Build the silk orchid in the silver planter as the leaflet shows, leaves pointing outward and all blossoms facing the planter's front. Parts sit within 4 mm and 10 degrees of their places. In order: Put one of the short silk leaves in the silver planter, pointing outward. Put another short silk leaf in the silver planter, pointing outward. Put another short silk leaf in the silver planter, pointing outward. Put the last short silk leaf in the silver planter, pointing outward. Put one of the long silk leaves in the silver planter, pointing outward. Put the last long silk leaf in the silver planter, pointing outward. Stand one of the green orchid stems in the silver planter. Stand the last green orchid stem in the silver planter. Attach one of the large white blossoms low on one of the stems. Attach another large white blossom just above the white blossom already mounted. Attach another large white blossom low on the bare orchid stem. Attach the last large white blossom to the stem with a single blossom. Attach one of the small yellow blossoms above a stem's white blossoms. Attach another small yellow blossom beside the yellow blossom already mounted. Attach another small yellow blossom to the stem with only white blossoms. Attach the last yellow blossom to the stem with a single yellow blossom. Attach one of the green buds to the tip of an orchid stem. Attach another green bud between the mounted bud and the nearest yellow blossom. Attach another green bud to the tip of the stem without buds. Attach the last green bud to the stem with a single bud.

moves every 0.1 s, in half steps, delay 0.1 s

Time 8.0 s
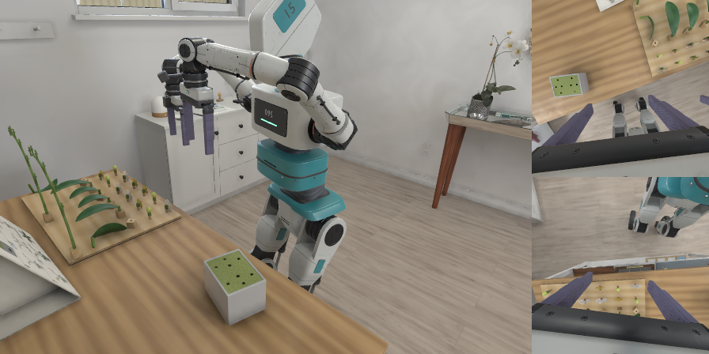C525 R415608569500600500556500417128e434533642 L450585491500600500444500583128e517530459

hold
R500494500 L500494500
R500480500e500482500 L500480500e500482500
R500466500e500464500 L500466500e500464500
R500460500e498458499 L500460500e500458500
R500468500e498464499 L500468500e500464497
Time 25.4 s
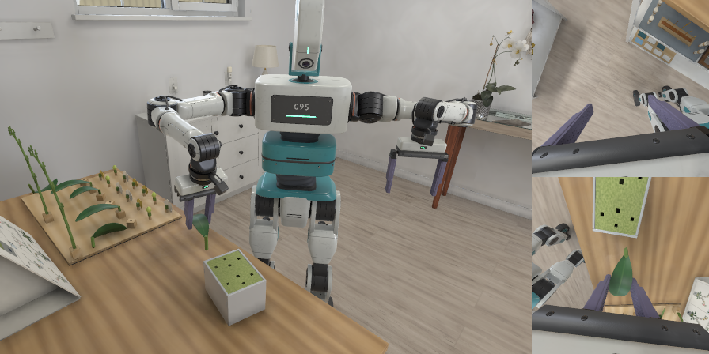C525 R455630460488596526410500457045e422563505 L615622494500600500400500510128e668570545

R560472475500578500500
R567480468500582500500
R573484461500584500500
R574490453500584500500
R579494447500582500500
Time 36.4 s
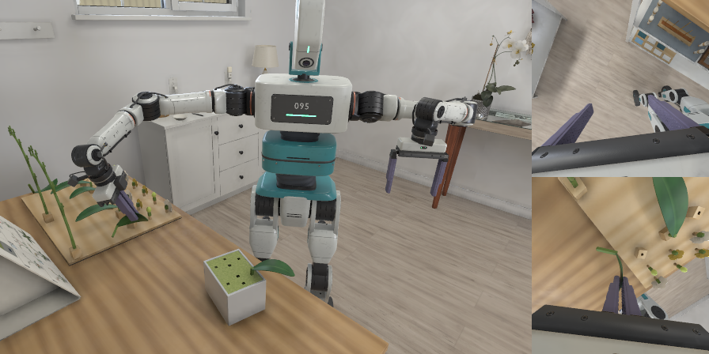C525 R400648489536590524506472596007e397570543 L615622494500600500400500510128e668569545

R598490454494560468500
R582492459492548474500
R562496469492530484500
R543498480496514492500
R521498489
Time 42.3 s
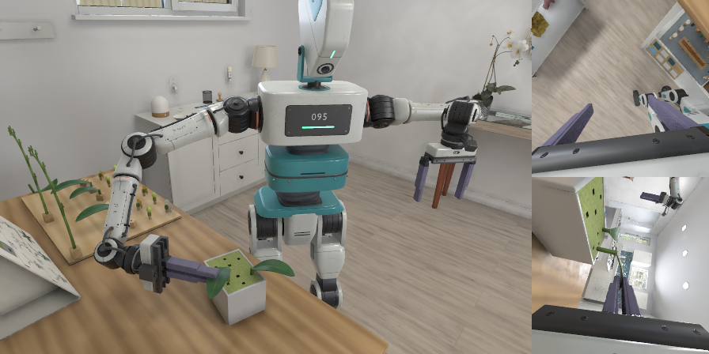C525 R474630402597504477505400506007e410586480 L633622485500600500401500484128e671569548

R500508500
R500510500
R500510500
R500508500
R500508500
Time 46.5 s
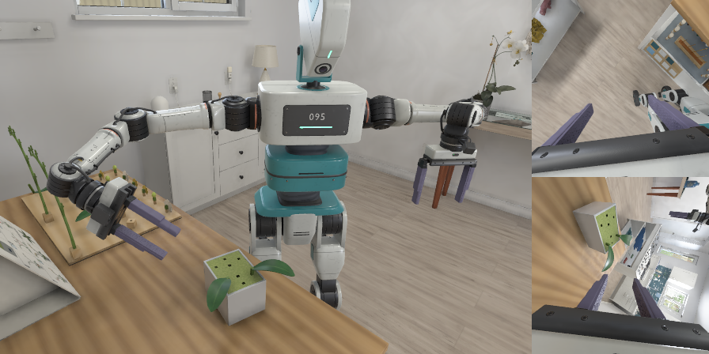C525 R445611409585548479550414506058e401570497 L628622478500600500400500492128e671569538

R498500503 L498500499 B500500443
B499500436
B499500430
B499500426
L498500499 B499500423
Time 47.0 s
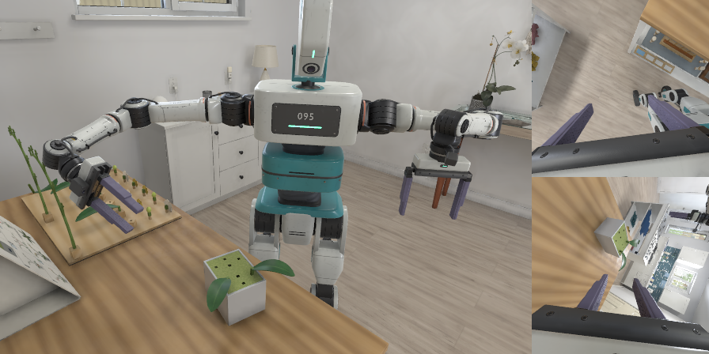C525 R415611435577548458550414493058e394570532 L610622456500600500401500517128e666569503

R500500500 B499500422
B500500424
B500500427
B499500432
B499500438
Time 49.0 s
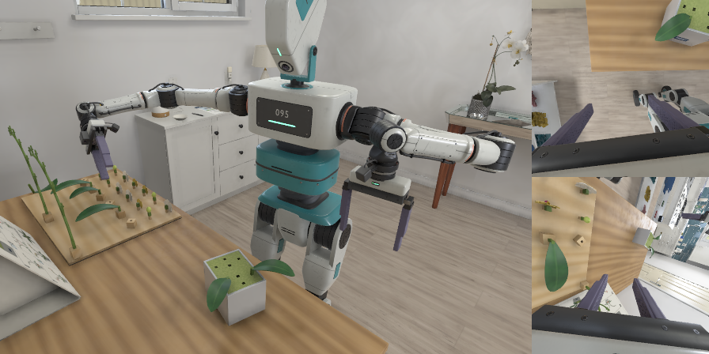C525 R366618510543560433551422463058e403570590 L566622432500600500419500558128e637569450

R401548586532508537500
R400548587535508540500
R400550590538508542500
R404550592540508543500
R409550592540508543500
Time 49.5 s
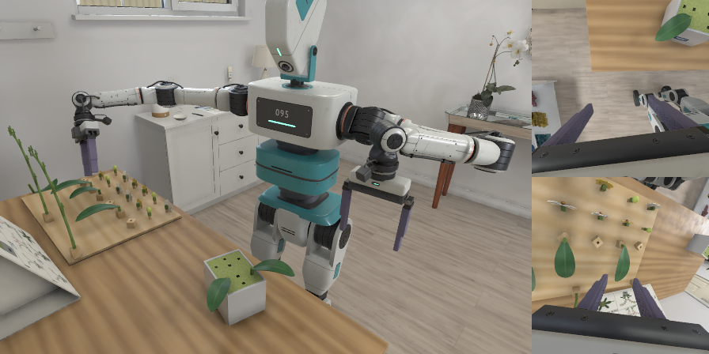C525 R339631534511589456570461440058e402569589 L566622432500600500419500558128e637569450

R418550583540508543500
R437546562535506537500
R457542543525504527500
R477532520513504515500
R490520507507502508500
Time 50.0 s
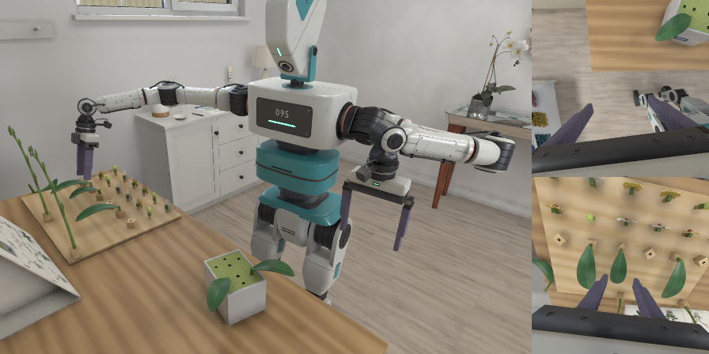C525 R324643548484597480572498431058e404569592 L566622432500600500419500558128e637569450

R496508502
hold
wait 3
R501500498
R500500497
hold
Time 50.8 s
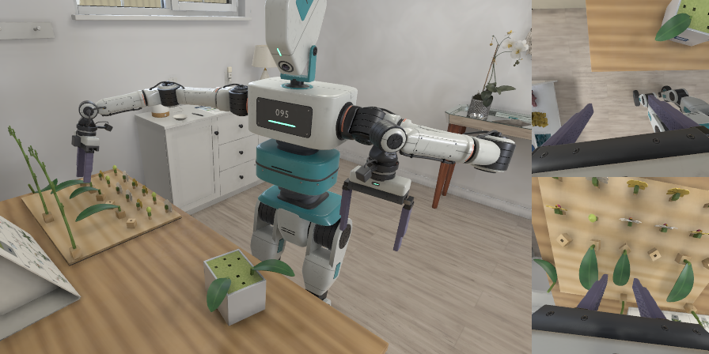C525 R324644548482597481572500431058e404570592 L566622432500600500419500558128e637569450

hold
hold
R499516494
R496536489500502500500
R491552488e491508473
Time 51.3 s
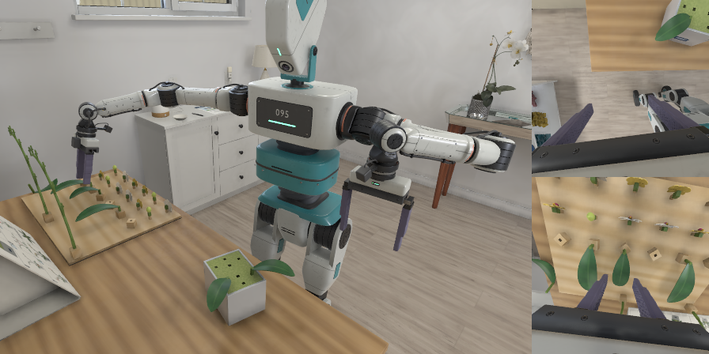C525 R324647547482597481572500431058e403571591 L566622432500600500419500558128e637569450

R489558489
R490546490
R495532494
R497514498
hold
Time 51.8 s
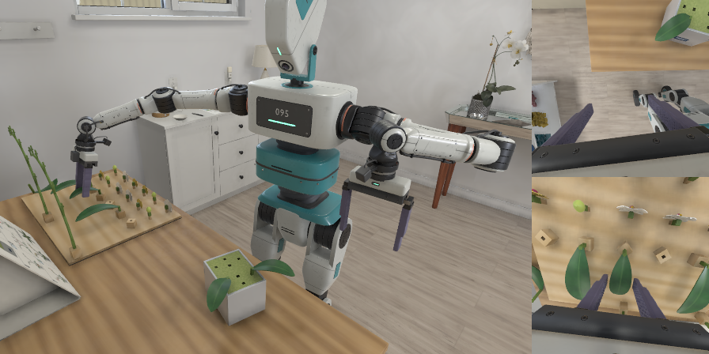C525 R322658545482597481572500430058e401574584 L566622432500600500419500558128e637569450

R500500500
R500500500500500500460
R500500500500500500460
R500500500500500500460
R500500500500500500460
R500500500500500500490
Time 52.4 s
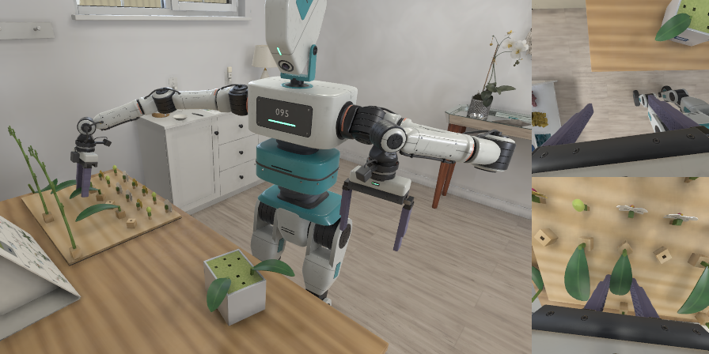C525 R322658545482597481572500430044e401574584 L566622432500600500419500558128e637569450

R500500500500500500490
R500500500500500500490
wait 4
R500480500500500500507
R500460500
R502448497500498500500
R509446492500490500500
R527454478500470500500
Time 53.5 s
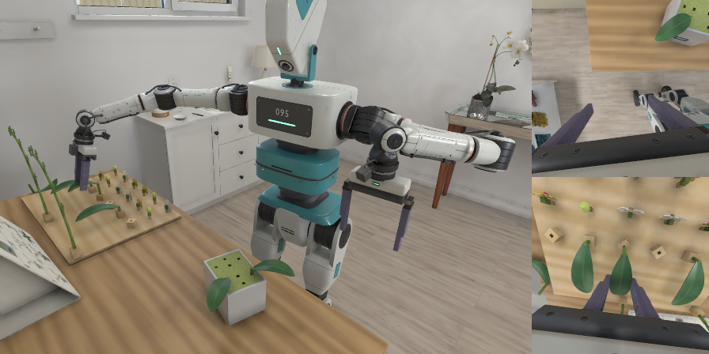C525 R322648544482597481574500433044e402570587 L566622432500600500419500558128e637569450

R545464464498446499500
R555472454498430499500
R563476448498420499500
R567480446498416499500
R569482447498416499500
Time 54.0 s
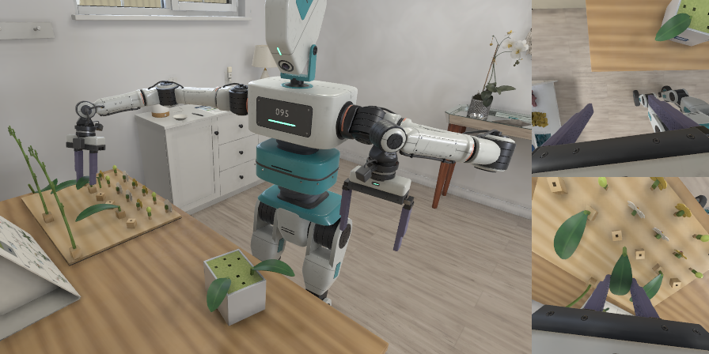C525 R338640532498596473600500492044e403569590 L566622432500600500419500558128e637569450

R573484445498414499500
R577484443500414497500
R581484441500416497500e491490465 Le500502500
R583484438498416499500
R583486438500414500500
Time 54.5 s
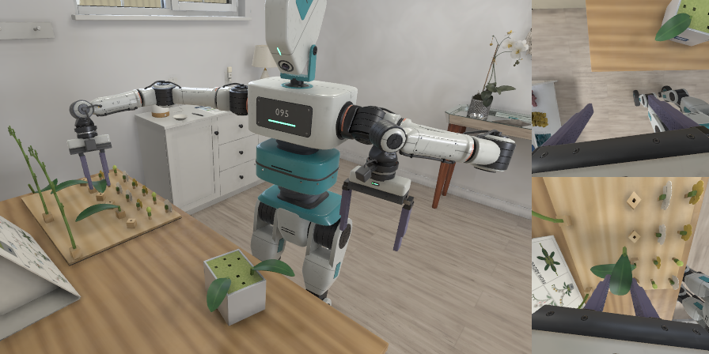C525 R359635516519596480574499567044e401567582 L566622432500600500419500558128e637569450

R583486438498414499500
R586488438500416497500
R587488436500416497500
R587488433498416499500
R585490432498416499500e501490423
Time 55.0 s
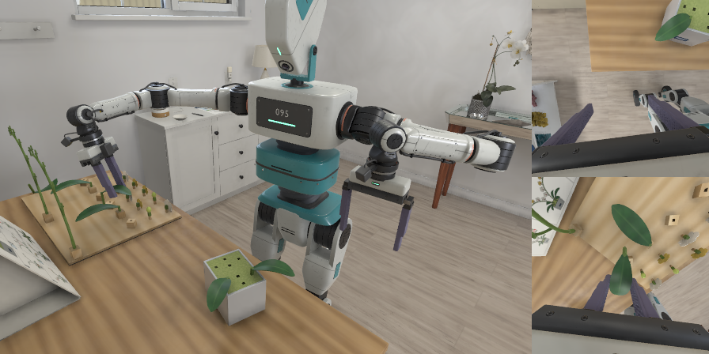C525 R383632499529596500502499600044e399566565 L566622432500600500419500558128e637569450

R586492435500416497500e507488419
R584492433500416497500
R582492432498416499500
R581492434500416500500
R578492434500416500500
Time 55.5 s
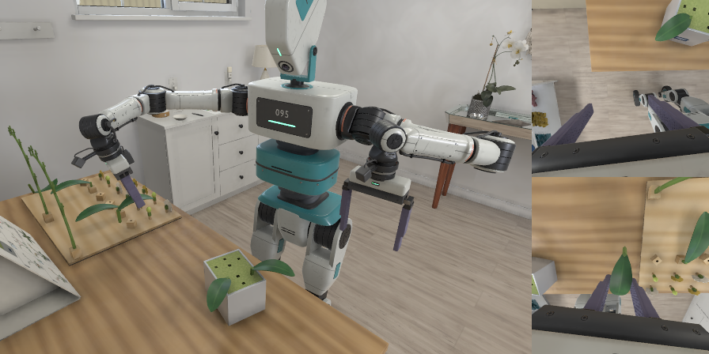C525 R406630481521596521429500570044e403564541 L566622432500600500419500558128e637569450

R577494433498416499500
R574496433498416499500
R571498434500416500500
R568498434500416500500
R567498436498416499500e559480427
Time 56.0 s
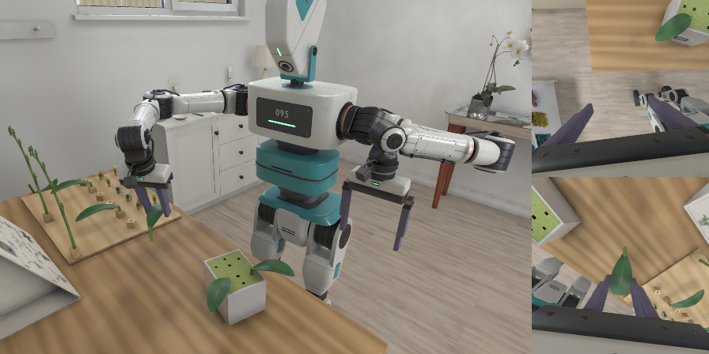C525 R427629463499595530400500497044e417563517 L566622432500600500419500558128e637569450

R563500438498416499500e559470440
R559502440498416499500
R556502444500416500500
R551504446500416500500
R549506447498420499500
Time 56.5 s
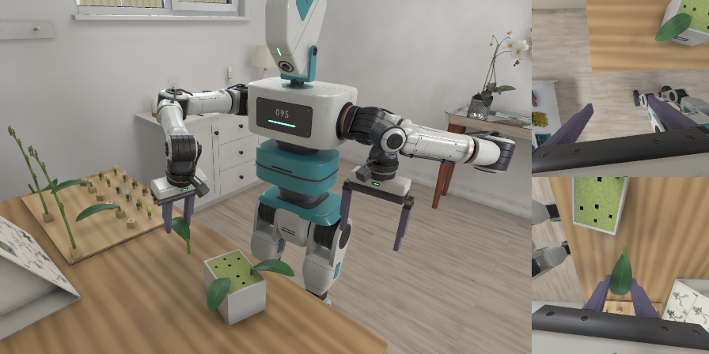C525 R443629447478595521433501426044e432559503 L566622432500600500419500558128e637569450

R547508448498426499500
R541512456499440502500
R533514467499456502500
R520514480498474499500
R510512490498488499500
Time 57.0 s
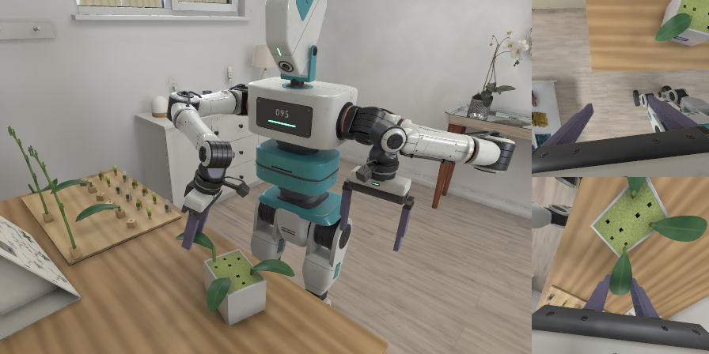C525 R453632436470595507477500403044e439559498 L566622432500600500419500558128e637569450

R502508497500496500500
hold
hold
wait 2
R500500500500498500500
hold
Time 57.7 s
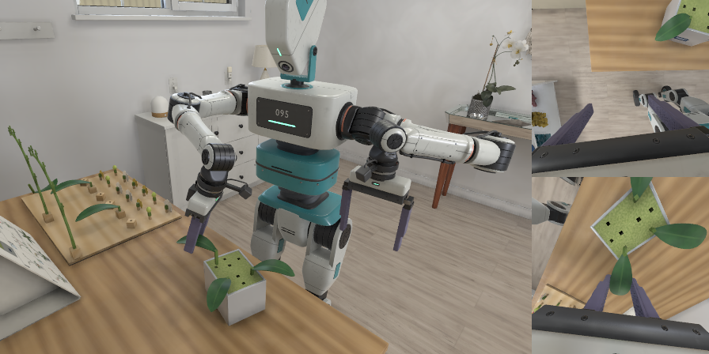C525 R453633436470595506479500402044e439560498 L566622432500600500419500558128e637569450

hold
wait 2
R497504500501502498500
R496506499
R498508499
R498510499
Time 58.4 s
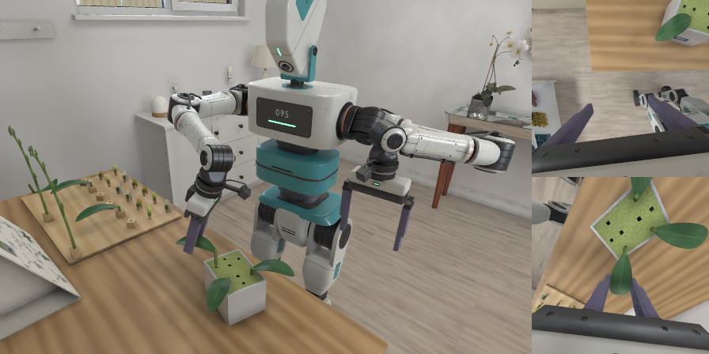C525 R453634436471595507478501402044e439561498 L566622432500600500419500558128e637569450

R500512500
R500510500
R500508500
R500508500
R500508500
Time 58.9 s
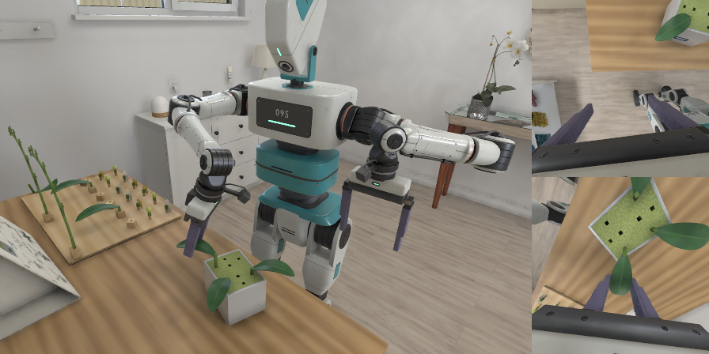C525 R453637436471595507478501402044e439562498 L566622432500600500419500558128e637569450

R500510500
R500512500
R500512500
R500510500
R500510500
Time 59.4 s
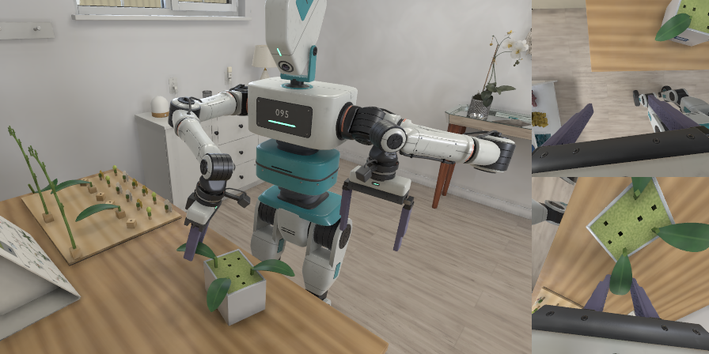C525 R453640436471595507478501402044e440564498 L566622432500600500419500558128e637569450

R500512500
R502512501
R502508501
hold
hold
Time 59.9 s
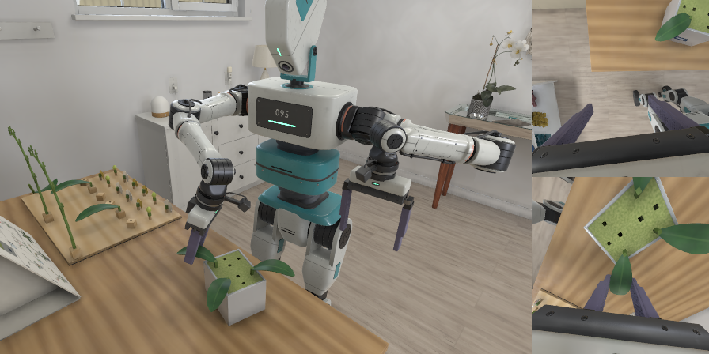C525 R453642436471595507478500402044e440565498 L566622432500600500419500558128e637569450

R500502500500500500510
hold
hold
hold
hold
R500498500
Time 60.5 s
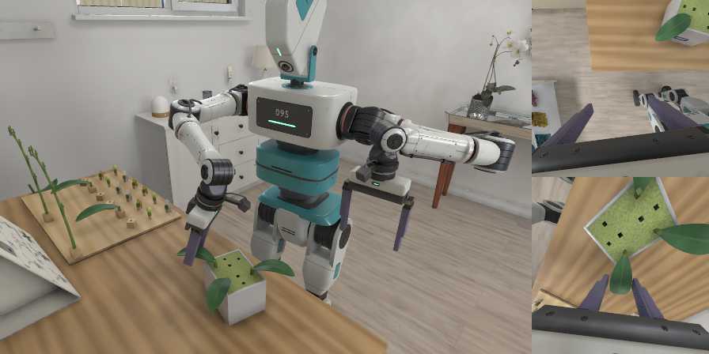C525 R453642436471595507478500402054e439565498 L566622432500600500419500558128e637569450

R503492500
R507478498
R510464497
R510456497498502499500
R498456496496510499474
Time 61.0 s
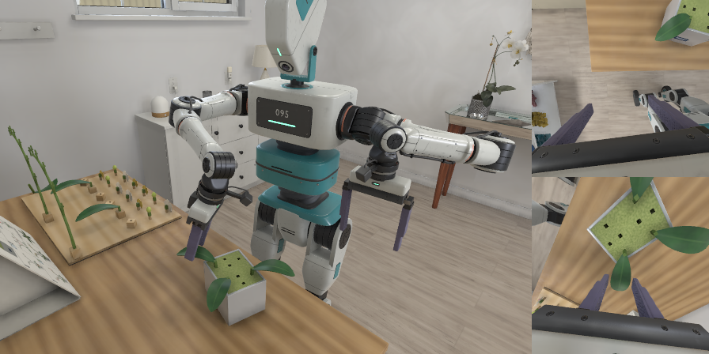C525 R455635435471596506478500402054e440561498 L566622432500600500419500558128e637569450

R474464495489524501500
R446470494482536504500
R422474496481542505500
R414478497481540505500
R417482497482536507500
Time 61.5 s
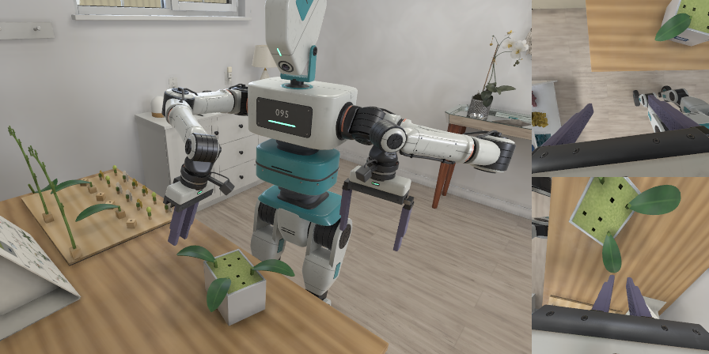C525 R439627434469595501449485415028e433557503 L566622432500600500419500558128e637569450

R431486498488526506500
R451490498495514504500
R470494500498506503500
R486498499
hold
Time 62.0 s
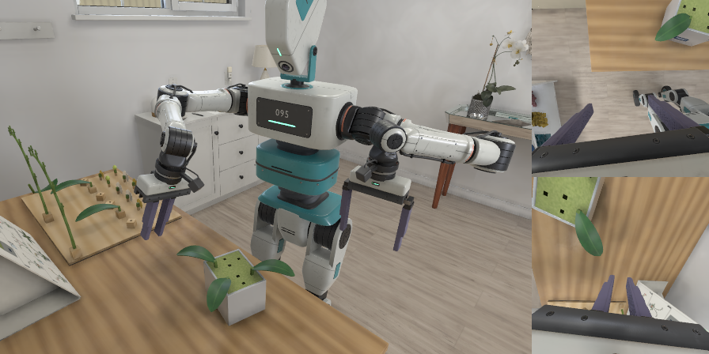C525 R427625433466594500438478424028e429556506 L566622432500600500419500558128e637569450

R500500500
hold
B500500502
B500500508
B500500516
B500500525
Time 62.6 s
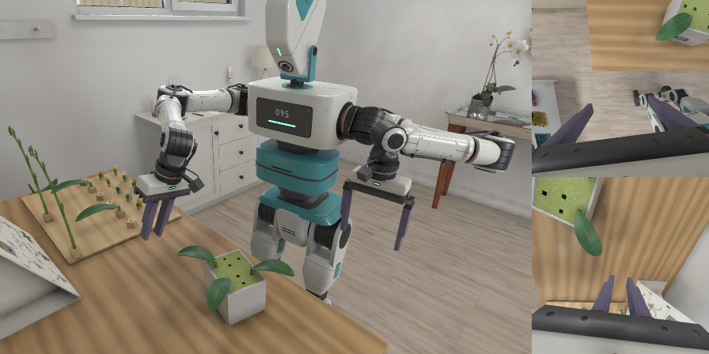C525 R429625432466594499440478423028e430556503 L567622432500600500418500557128e639569452

R503500500 L503500500 B500500534
B500500543
R503500500 L502500501 B500500551
B500500557
R501500498 B500500563
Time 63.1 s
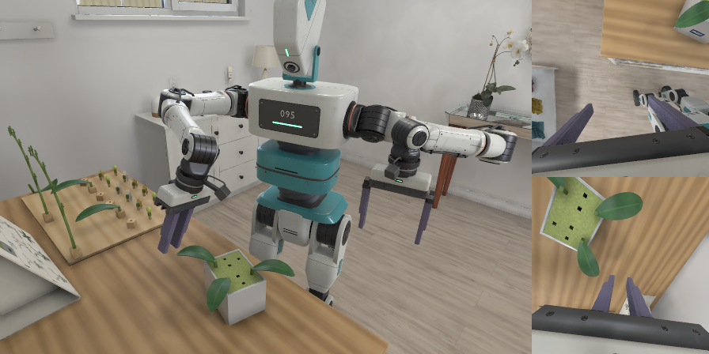C525 R448625417467594494453478415028e438556486 L584622439500600500410500543128e653570472

B500500568
B500500573
L502500501 B500500577
B500500579
B500500580
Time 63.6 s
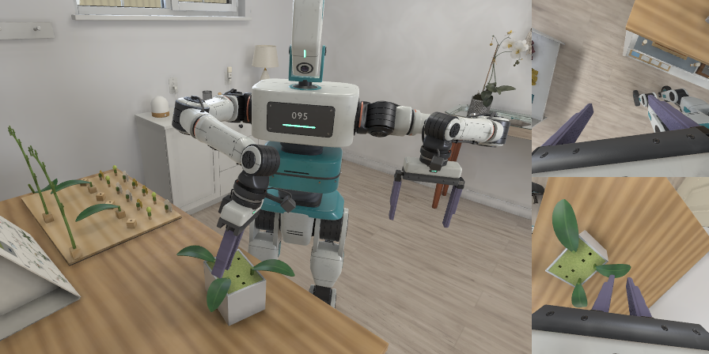C525 R485625398470594485478478405028e458556462 L610622457500600500401500517128e668570509

B500500581
B500500580
B500500578
B500500575
B500500572
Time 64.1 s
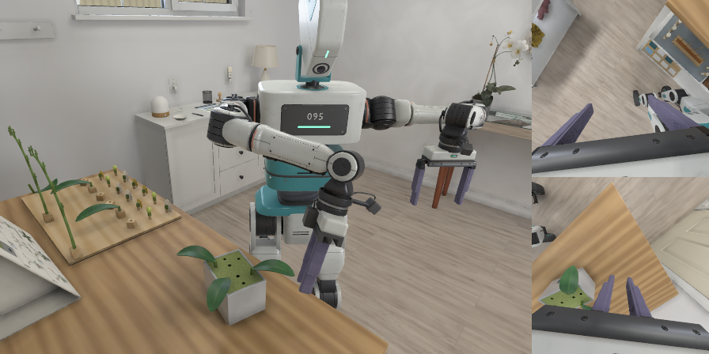C525 R530625390475594477507478403028e485556443 L632622484500600500401500487128e671570550

B500500567
B500500561
B500500555
B500500548
L500500497 B500500540
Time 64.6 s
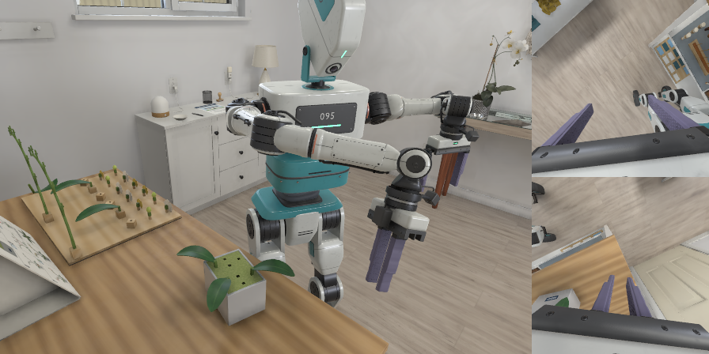C525 R566625394481594472530478407028e508556434 L642622509500600500407500464128e665570581

B500500531
R498500499 B500500522
B500500514
R496500499 L498500499
B494500501
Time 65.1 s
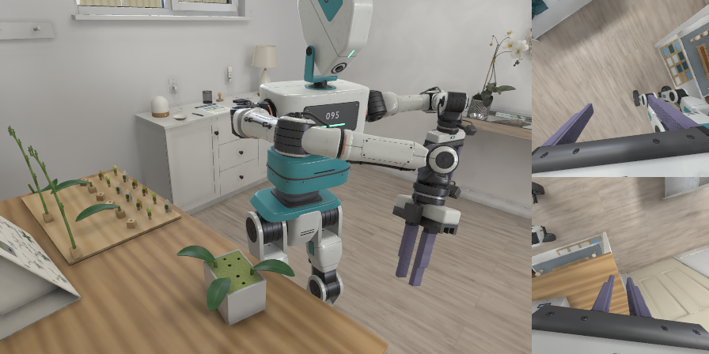C525 R579625397484594470538478410028e516556433 L645622519500600500411500455128e662570591

R498500499 B485500499
B476500499
B467500500
B458500500
B450500500
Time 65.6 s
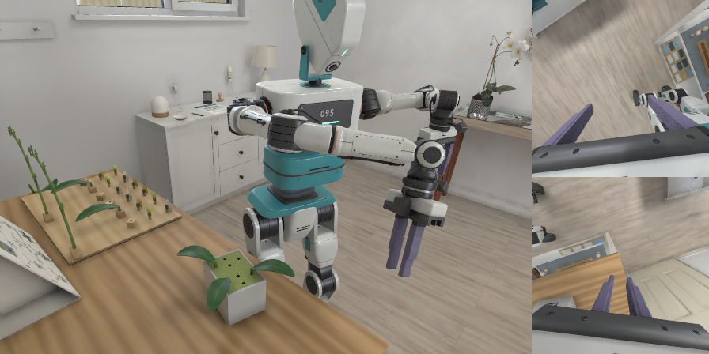C525 R573625408484594470538478410028e509556446 L639622529500600500410500455128e656569603

B444500500
B440500499
B436500499
B433500499
B432500500
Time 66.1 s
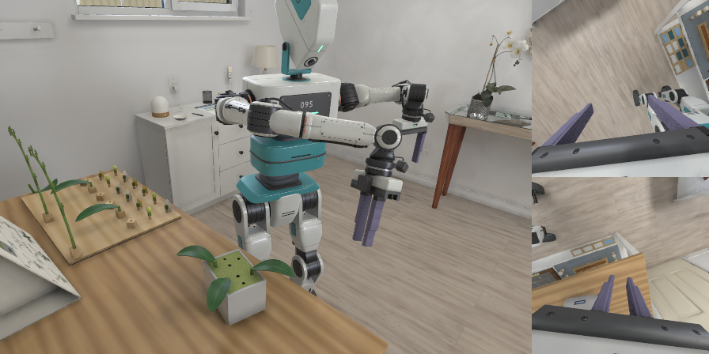C525 R558625437484594470538478410028e494556476 L625622558500600500410500456128e641569633

B433500500
B434500500
B437500499
B442500499
B447500499
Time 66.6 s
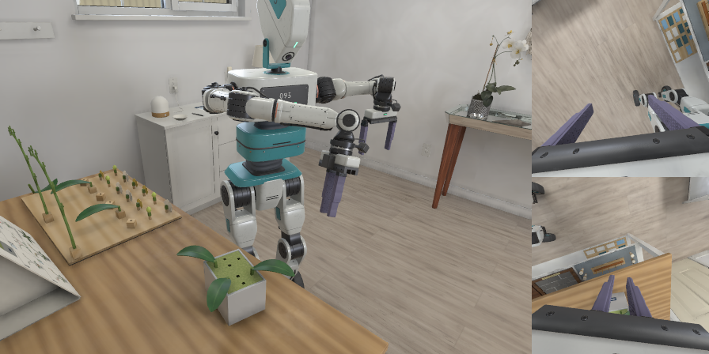C525 R542624470484594470538478410028e478556508 L608622591500600500410500456128e625570665

B454500500
B462500500
B470500500
B479500500
B488500500
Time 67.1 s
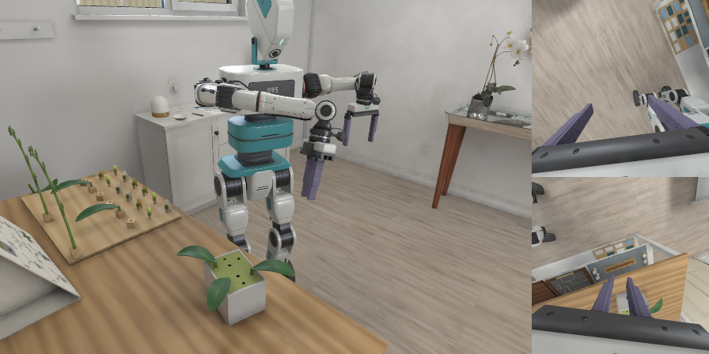C525 R532624489484594470538478410028e469556525 L599622610500600500410500456128e617570682

B496500498
B500500491
B501500480
B500500468
L498500499 B500500458
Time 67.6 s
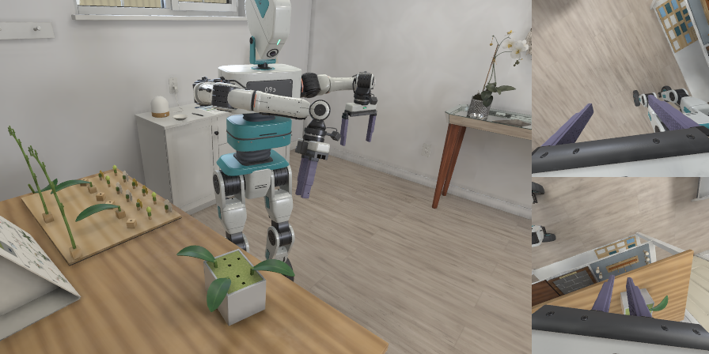C525 R525625489483594471534478409028e463556527 L597622607500600500409500460128e619570676

R497500500 B500500449
B499500441
R498500499 B499500435
L500498500 B500500429
B500500425
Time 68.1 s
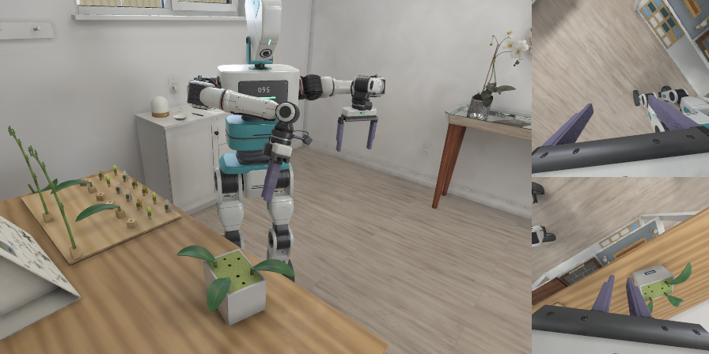C525 R492624484477594475513478403028e438556536 L589622584500600500402500480128e625569644

R498500499 L500500497 B500500423
B500500423
B500500424
B500500426
B500500430
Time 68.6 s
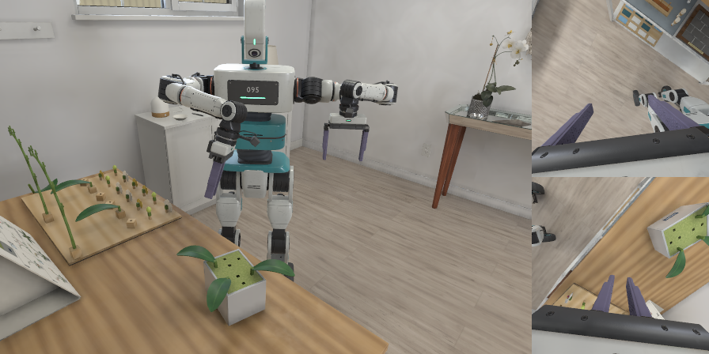C525 R448624489471594483485478404028e411556554 L569622556500600500400500510128e622569603

B500500437
B500500444
R503500500 L502500501 B500500452
B500500462
B500500472
